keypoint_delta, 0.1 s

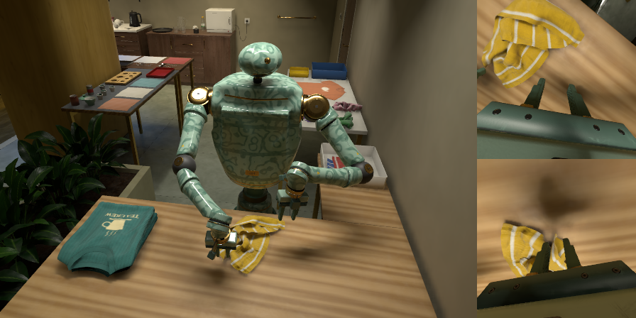R -61 947 883, 2 97 24, -100 0 10, 26. L 189 854 986, -13 99 2, 97 13 19, 44. Base. Camera 1801, 0 51 86, 100 0 0

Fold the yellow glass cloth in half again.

R502525505501499505501499507 L499500501 B500500500
